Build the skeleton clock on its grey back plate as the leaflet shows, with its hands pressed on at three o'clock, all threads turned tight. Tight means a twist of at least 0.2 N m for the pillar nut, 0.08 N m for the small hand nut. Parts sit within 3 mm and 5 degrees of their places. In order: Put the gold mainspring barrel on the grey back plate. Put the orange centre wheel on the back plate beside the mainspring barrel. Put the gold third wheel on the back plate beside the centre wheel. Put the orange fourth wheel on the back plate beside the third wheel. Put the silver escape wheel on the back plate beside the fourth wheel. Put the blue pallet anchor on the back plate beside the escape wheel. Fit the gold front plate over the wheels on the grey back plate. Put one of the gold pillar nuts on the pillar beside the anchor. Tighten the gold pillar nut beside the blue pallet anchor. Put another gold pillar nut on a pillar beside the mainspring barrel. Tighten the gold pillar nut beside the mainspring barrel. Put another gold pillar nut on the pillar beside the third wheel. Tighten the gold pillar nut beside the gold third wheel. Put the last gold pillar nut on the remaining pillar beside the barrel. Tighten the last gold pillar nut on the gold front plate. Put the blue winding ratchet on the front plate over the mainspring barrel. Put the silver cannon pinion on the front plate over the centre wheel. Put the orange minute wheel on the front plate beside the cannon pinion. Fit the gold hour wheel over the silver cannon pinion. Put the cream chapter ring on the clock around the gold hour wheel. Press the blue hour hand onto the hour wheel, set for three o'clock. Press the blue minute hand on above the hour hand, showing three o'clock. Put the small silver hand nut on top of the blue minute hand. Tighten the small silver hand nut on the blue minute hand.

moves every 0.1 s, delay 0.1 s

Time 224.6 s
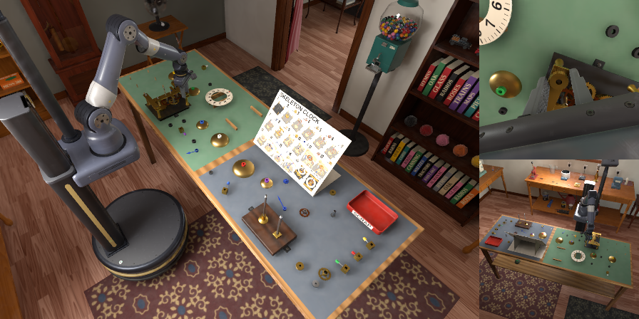C551 R424754578501600500481501402034e388637524

R500501498499445501500
R500501498499445500500
R500500499500444500500
R500500499500445500500
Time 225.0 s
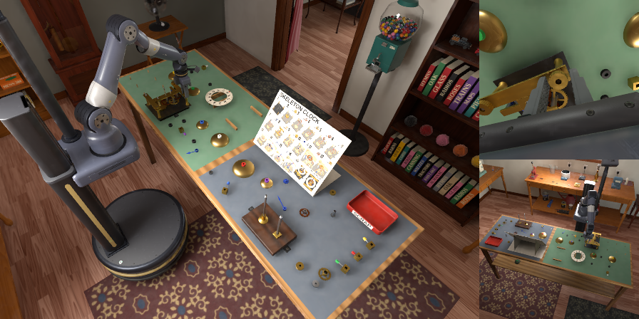C551 R424754578500600500559500419034e388637525

R500500498500446500500
R500501498500445501500
R500501498500445501500
R501501499500444500500
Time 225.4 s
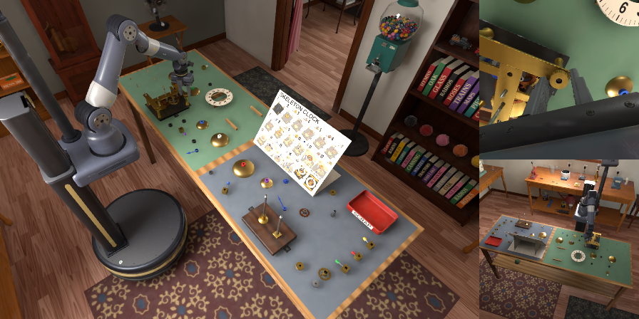C551 R424754578500600500599500487034e388637524

R500500499500445500500
R500500499500445500500
R500500498500446500500
R500500498500445500500
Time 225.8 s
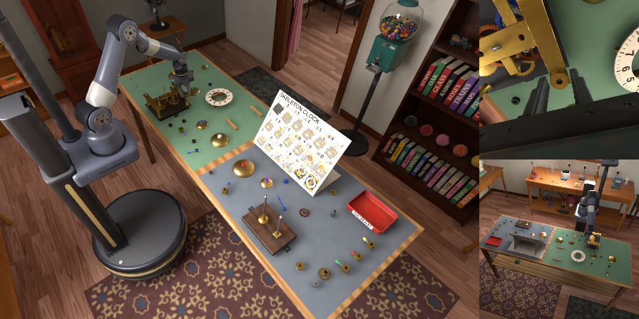C551 R424753578500600500577500563034e388637525

R500501498500445500500
R500501499500445500500
R500501499500446500500
R500500498500446500500
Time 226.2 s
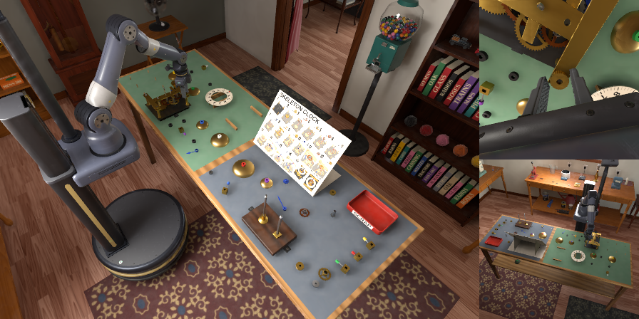C551 R424753578501600500507500600034e388637524

R500500498499445500500
R501500498499453500482
R500501499500490501500
R500501499501531500500
